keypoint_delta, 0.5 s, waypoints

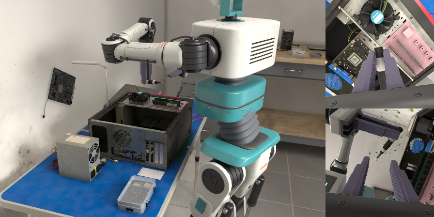R 48 416 1526, -49 0 -87, -15 99 8, 42. L -72 444 1439, 0 100 4, 82 -2 57, 16. Base. Camera 739, 0 38 93, 100 -1 0

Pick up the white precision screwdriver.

R479509476475502514521499489 L517494552481501488520499494 B500500500
